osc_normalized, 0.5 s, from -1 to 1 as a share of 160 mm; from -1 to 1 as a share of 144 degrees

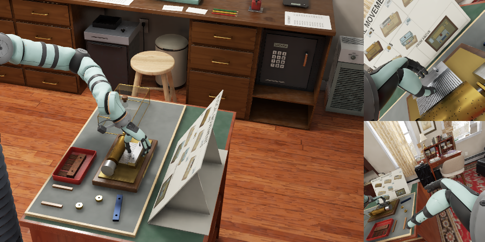R 411 -136 1079, -5 91 -41, 99 0 -10, 81, tips 13 -10 103, 18 89 104, 3 90 105. L 505 430 879, -3 1 -100, -91 -40 2, 36, tips 13 -15 105, 18 -63 105, 4 -64 106. Base. Camera 1328 -485 1894, -46 67 -58, 81 59 4

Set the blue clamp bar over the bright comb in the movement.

[-0.003, 0.000, 0.001, 0.000, 0.000, 0.000, -1.00, 0.000, 0.000, 0.000, 0.000, 0.000, 0.000, 0.000, 0.000, 0.000, 0.043, -0.096, 0.199, 0.004, -0.002, 0.007, 0.29, -0.001, -0.021, 0.000, 0.000, 0.011, 0.000, 0.000, 0.006, 0.000, 0.000, 0.000, 0.000]
